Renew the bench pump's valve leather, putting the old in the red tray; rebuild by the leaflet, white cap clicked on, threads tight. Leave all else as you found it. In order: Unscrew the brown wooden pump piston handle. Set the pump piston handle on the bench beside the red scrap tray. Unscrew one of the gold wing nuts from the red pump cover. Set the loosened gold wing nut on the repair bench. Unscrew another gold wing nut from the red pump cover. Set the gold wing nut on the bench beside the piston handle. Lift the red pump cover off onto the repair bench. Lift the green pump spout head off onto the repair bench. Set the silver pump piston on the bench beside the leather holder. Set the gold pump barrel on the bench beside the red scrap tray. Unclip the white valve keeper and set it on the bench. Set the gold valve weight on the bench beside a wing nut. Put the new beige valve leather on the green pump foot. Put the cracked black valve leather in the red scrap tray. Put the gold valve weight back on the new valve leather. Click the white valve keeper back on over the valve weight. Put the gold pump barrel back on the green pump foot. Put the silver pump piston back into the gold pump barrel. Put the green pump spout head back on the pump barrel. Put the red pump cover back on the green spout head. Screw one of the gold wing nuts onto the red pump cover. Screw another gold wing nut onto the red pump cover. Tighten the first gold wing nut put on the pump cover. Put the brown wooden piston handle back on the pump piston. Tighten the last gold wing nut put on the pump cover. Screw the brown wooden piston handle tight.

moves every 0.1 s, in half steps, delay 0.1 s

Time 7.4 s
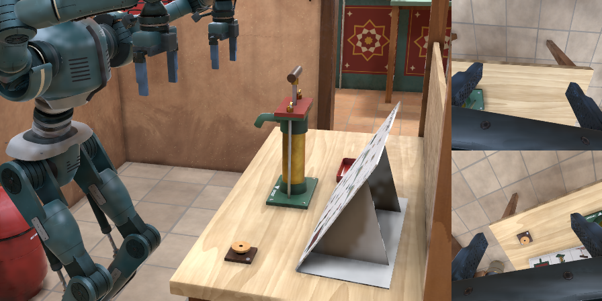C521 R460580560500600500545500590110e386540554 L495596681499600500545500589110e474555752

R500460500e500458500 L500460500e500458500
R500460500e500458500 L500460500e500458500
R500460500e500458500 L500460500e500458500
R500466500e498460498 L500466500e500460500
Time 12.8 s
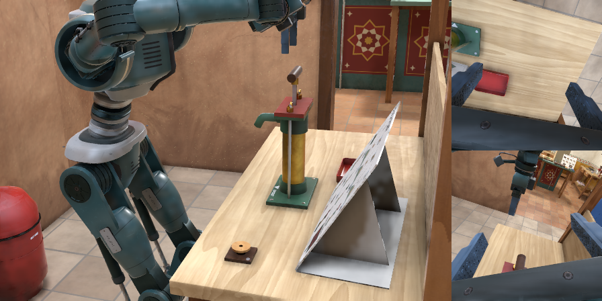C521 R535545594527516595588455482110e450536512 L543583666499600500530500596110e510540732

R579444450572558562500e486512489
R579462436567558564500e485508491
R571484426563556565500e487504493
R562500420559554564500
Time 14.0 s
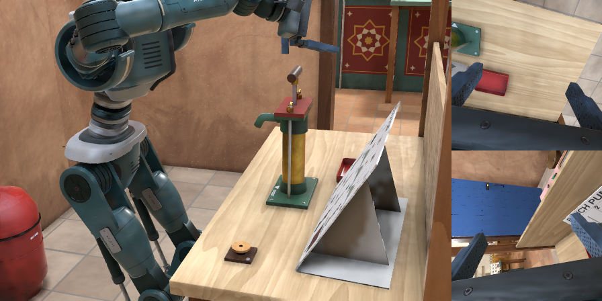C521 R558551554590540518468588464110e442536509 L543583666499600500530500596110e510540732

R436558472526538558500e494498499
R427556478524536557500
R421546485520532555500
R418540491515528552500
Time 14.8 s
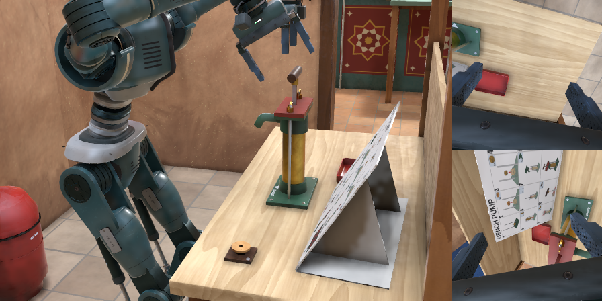C521 R528568547546589502412546512110e439535509 L543583666499600500530500596110e511540732

R427506500503514537500
R431502499502512533500
R437498498500510531500
R445496498499508526500
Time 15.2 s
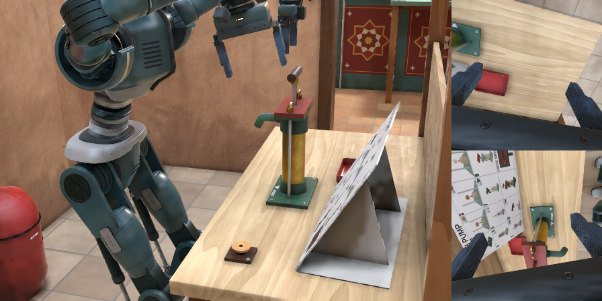C521 R511570547519598501405518524110e438534509 L543583666499600500530500596110e511540732

R455494500500508522500
R464494499499506518500
R472496499499504514500e502506498
R478498498500502510500
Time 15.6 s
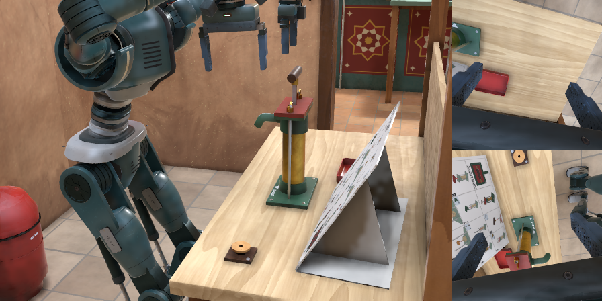C521 R503569546505600500404505528110e437533509 L543583666499600500530500596110e511540732

R488500498
R496498499500500502500
hold
hold
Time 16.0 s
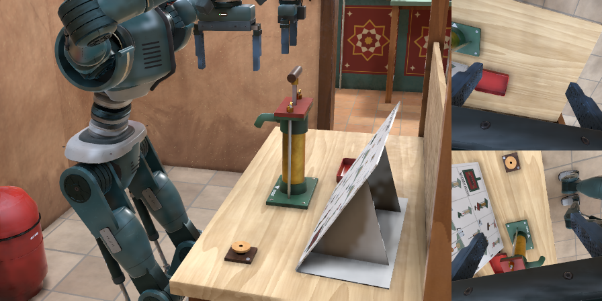C521 R500568546500600500404500529110e437534509 L543583666499600500530500596110e510540732

R500500500
L500500498500500500466
L501498486500506500500
L500494469500514500500
L500488437500534500500
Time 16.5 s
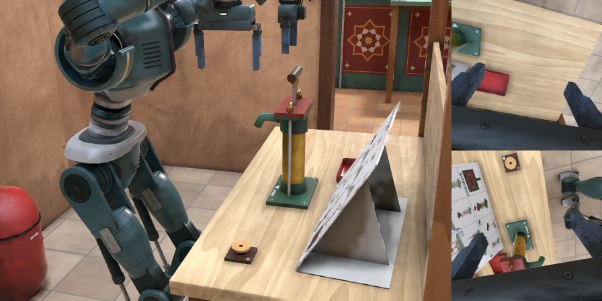C521 R500568546500600500404500529110e437534509 L543583665499600500531500595101e511540732

L499484408500556500500
L498482392500578500500
L499482388500588500500e534482405
L498482390498594500500e529484402
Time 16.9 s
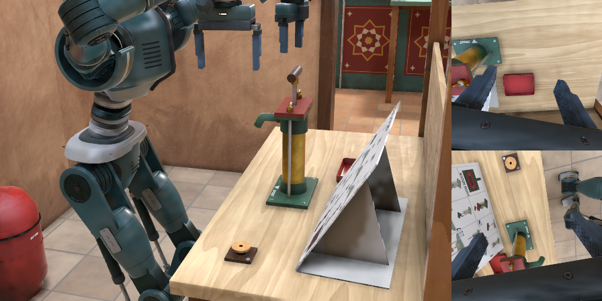C521 R500568546500600500404500529110e437534509 L543580649499600500563500577076e518537718

L498484392498594498500e523490401
L498486392498594498500e519500398
L499488388500592498500e512502390
L500492392500580500500e504502393
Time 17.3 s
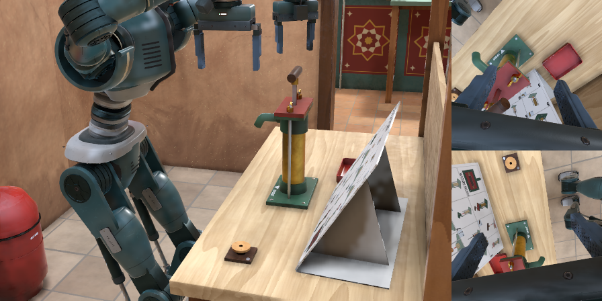C521 R500568546500600500404500529110e437534509 L543577626500600500598500521076e523535697

L499500406500562500500e497504406
L500508435498540498500
L501512464498522498500
L501510484
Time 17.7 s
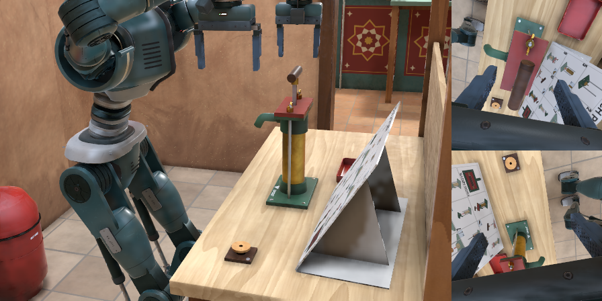C521 R500568546500600500404500529110e437534509 L543576607500600501597501475076e524536677

hold
hold
L500498502500500500500
L500500500
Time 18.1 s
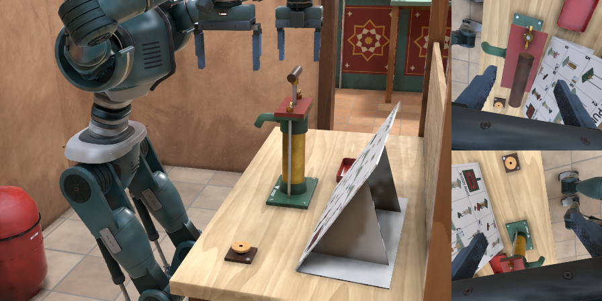C521 R500568546500600500404500529110e437534509 L543577604500600500596500471076e524537675

L496514491
L489532482500502500500
L486540475
L486538475
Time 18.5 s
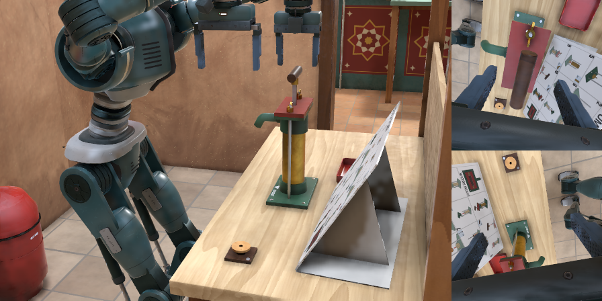C521 R500568546500600500404500529110e437534509 L541583601500600500595500470076e524539673

L491528484
L498518489
L514508468500498500500
L532504439500494500500
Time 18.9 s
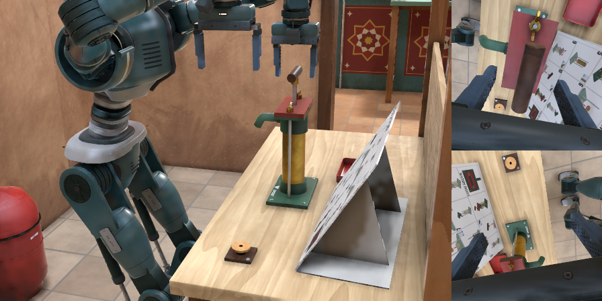C521 R500568546500600500404500529110e437534509 L542587597500600500596500471076e524541669

L548502440500492500500
L564500465500492500500
L568500507498492498500e492504476
L580498540497488495500e506494520
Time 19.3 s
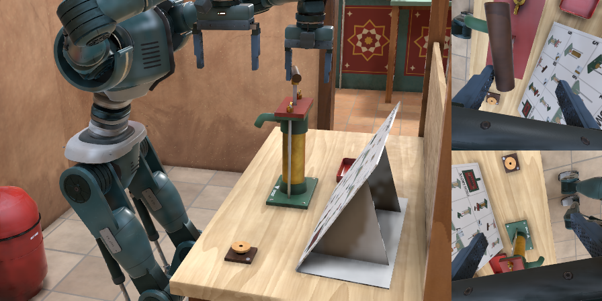C521 R499568546501600500404501529110e437534509 L548587589498600501597503474080e521544657

L557500574500490498500
L514498586498492498500
L473496570498492498500
L446498541500492498500
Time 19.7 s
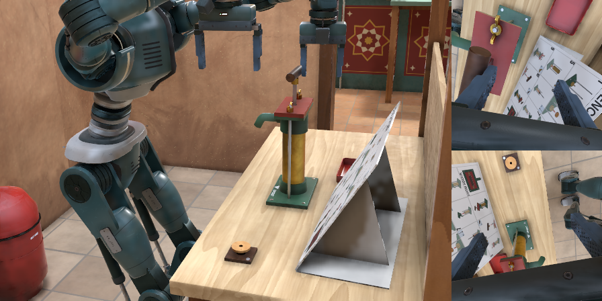C521 R500568546500600500404500529110e438534509 L557587603500600499598500482076e524543667

L435500500502494500500
L441498468502494502500e493488484
L463498438500492502500
L490498423500492500500
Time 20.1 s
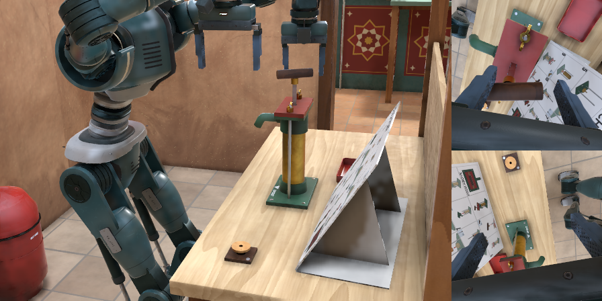C521 R500568546500600500404500529110e437534509 L545587602500600500599500487076e525541674

L527500434500492500500
L556500464500490500500
L566500506500490500500
L560500538498492500500
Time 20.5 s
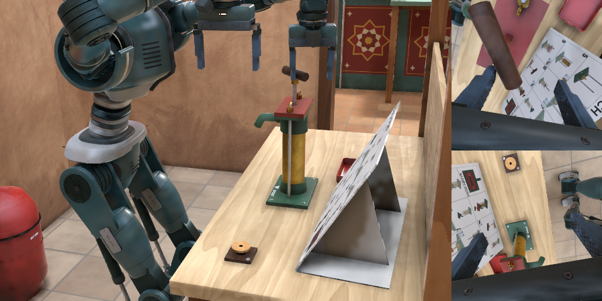C521 R499568546500600500404500529110e437534509 L551586591500600500600500494077e521542659

L536500566498492500500e521494563
L509500583500492500500e526488590
L476500575502492498500e519486595
L447498545500492500500e511488571
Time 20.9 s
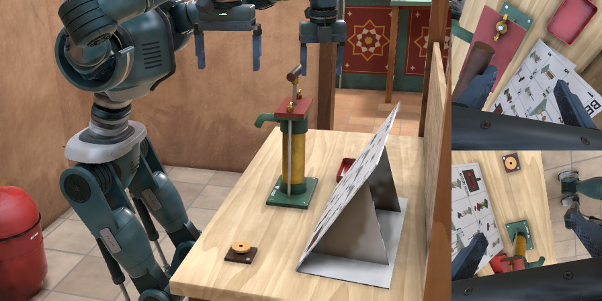C521 R500568546500600500404500529110e437534509 L557586604500600500600500500076e524542669

L434498504500492500500e500486531
L438498472500494502500e496492491
L462500442502494502500e489498449
L492500423500492502500
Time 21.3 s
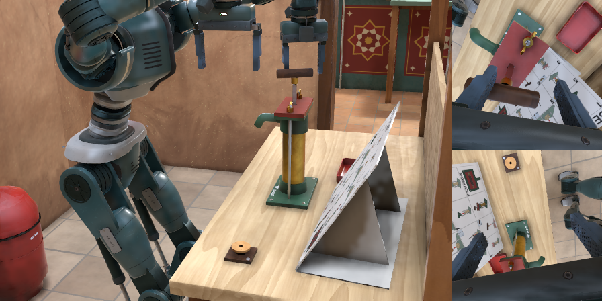C521 R500568546500600500404500529110e437534509 L545586603500600500600500506076e524540674

L525500429500490500500
L552500459500492500500
L563500500500492500500
L561500534498490500500
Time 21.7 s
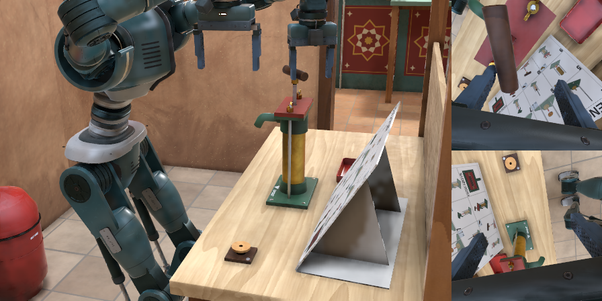C521 R499568546500600500404500529110e437534509 L553586593499600500599501512077e521542660

L537500564498490498500
L509500583500492498500e521486592
L474500574500492498500
L446498551500492500500
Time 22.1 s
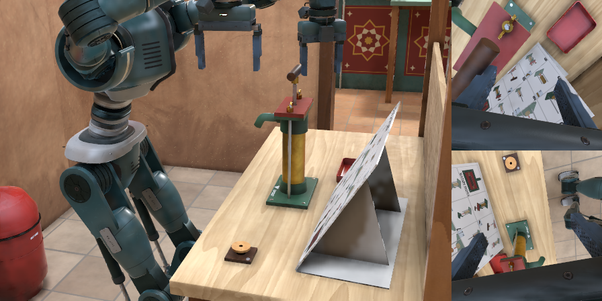C521 R500568546500600500404500529110e437534509 L557586605500600500598500518076e524541670

L433498512502494502500
L437498478502494502500
L462498444500494502500
L492498425500492502500
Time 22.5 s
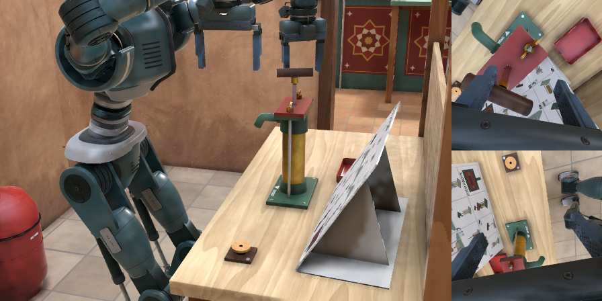C521 R500568546500600500404500529110e437534509 L544586605500600500597500524076e525539676

L525500429500492502500
L550500452500492500500
L562502493500490498500e490504466
L562500528500490498500
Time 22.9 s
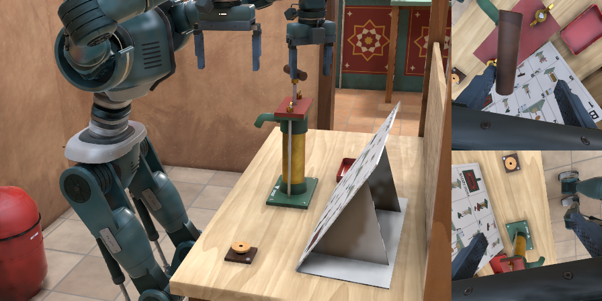C521 R499568546500600500404500529110e437534509 L551586594499600500596501529077e522541664

L540500560498492498500
L509500581498492500500
L471500576500492500500
L447498555502492500500e506484576
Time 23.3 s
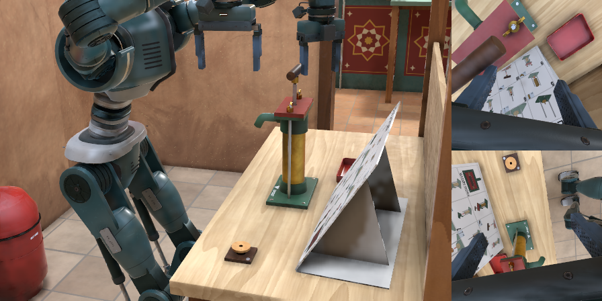C521 R500568546500600500404500529110e437534509 L556586606500600499594500535076e525541672

L434498516502492500500e499482538
L436498482500492500500e496486501
L457500449500494502500e493496460
L489500429500494502500e489500429
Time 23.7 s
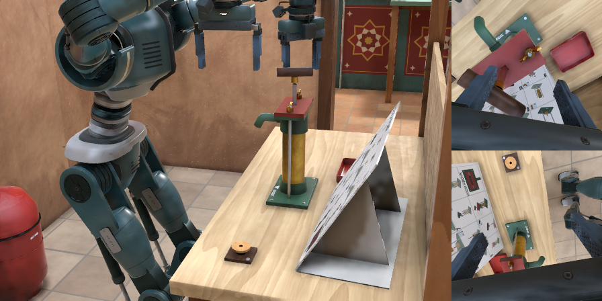C521 R500568546500600500404500529110e437534509 L544586609501600500591499541076e525538681

L525500433500492502500
L543500453500492500500
L504508489500494500500
L449516513
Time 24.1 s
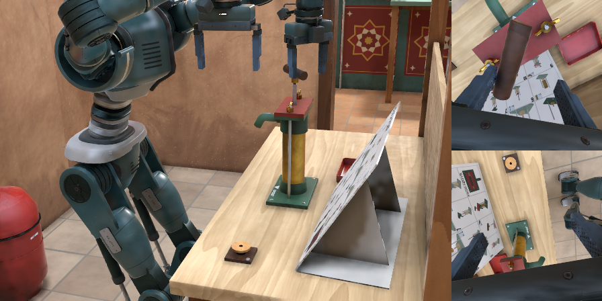C521 R500568546500600500404500529110e437534509 L549586597500600500589500546076e523539668

L442514516
L474508507
L498506500
hold
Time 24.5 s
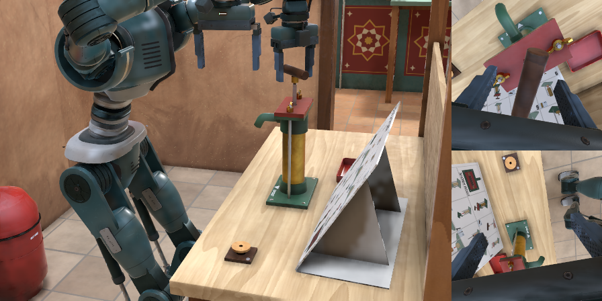C521 R500568546500600500404500529110e437534509 L540588599500600500589500546076e524539672

hold
hold
L500500500500500500460
L500500500500500500460
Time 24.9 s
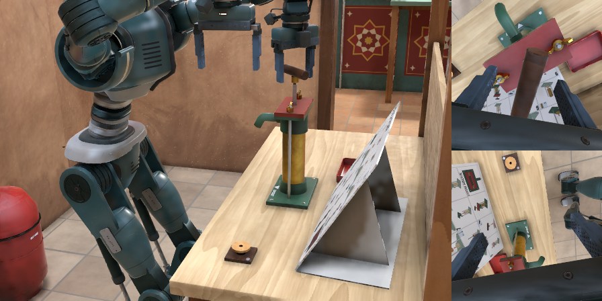C521 R500568546500600500404500529110e437534509 L540589599500600500589500546076e524539672

L500500500500500500460
L500500500500500500460
L500500500500500500460
L500500500500500500462
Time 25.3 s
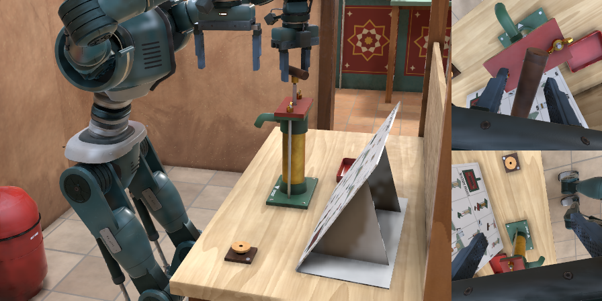C521 R500568546500600500404500529110e437534509 L540589599500600500589500546044e524539672

hold
hold
hold
hold
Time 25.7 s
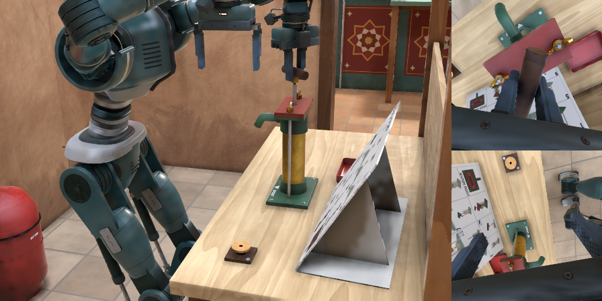C521 R500568546500600500404500529110e437534509 L540589599500600500589500546022e524539672

hold
L500498500
L500496500
L500492500
L500490500
L498492500
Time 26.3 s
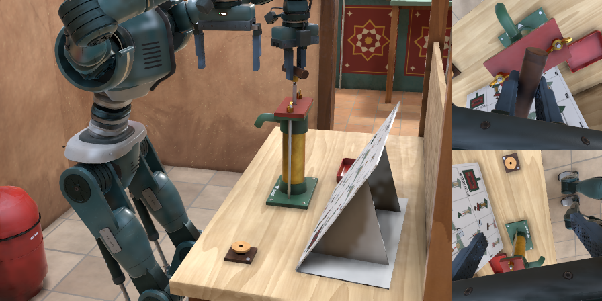C521 R500568546500600500404500529110e437534509 L540588599500600500589500546022e524539672

hold
hold
L500500500
R502500502500500500460 L500498500
R510506510500500500460 L500486500
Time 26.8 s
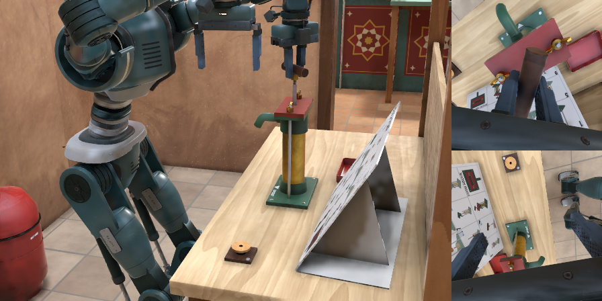C521 R500568546500600500404500529110e437534509 L540587599500600500589500546022e524538672

R522514524500500500460 L501472504500502500500
R544530547500500502460 L514470523500504500500e497482518
R566542569500500500460 L528478548500508500500
R581552587500502500463e591486548 L546504578500514500500
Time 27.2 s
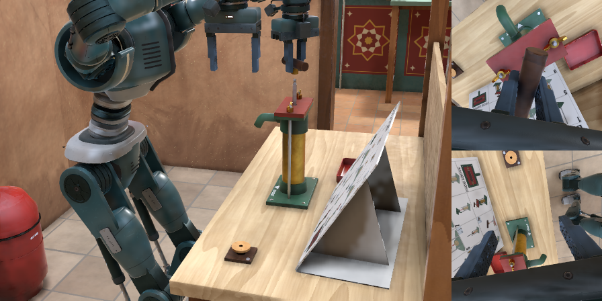C521 R506572553500600500404500529073e448532513 L542582602500600500590500544022e523536676

R588558594e599492559 L559530599500522500500
R590562594e601502568 L562556605500526500500
R589566592e598514573 L558572601500530500500
R578564582e585520569 L549594587502532500500
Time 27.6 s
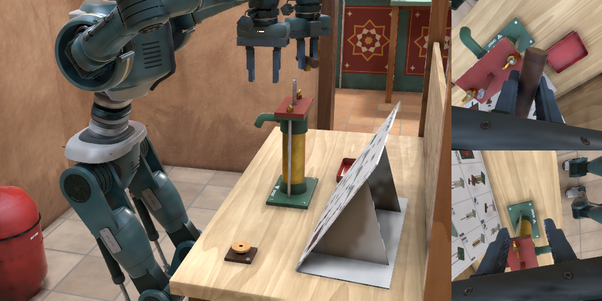C521 R524584572499600500405499530040e468532527 L553589622500600499596500530022e526543694

R564560569e570524562 L542610571502534500500
R544546545 L531624553500536500500
R524534525 L523632539500536500500
R511518508 L515634527500534498500e503558517
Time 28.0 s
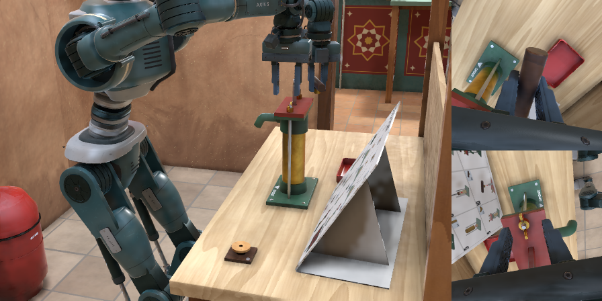C521 R535595584499600500405499530040e478536536 L560609635499600500600501508022e527552702

L512634521500532498500e503556505
R500500500500500500500e500498500 L509638516500532500500e502562498
L506634509498528500500e502566488
L503624507498524498500e501562484
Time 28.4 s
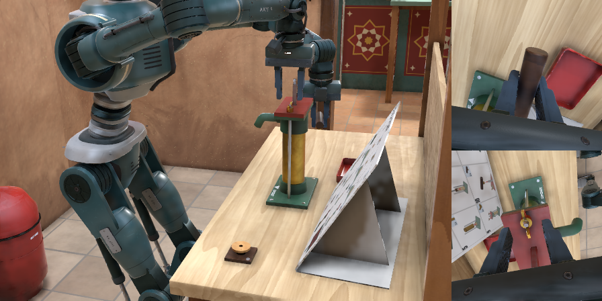C521 R536597585500600500405500530040e479537537 L563638640499600500599501484022e528565703

L502604502500516498500e497552485
L500574502500510500500e499538482
L500548500500506500500
L502520500
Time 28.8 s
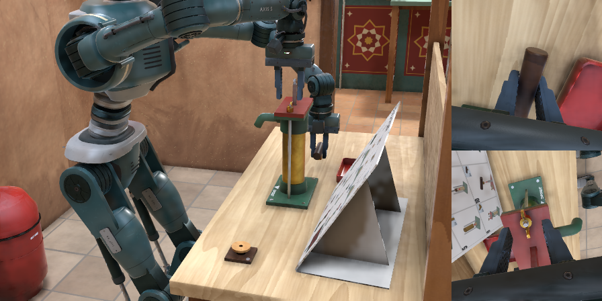C521 R536597585500600500405500530040e479537537 L563660641499600500596501471022e528576700

hold
hold
hold
hold
R502518500 L500510498
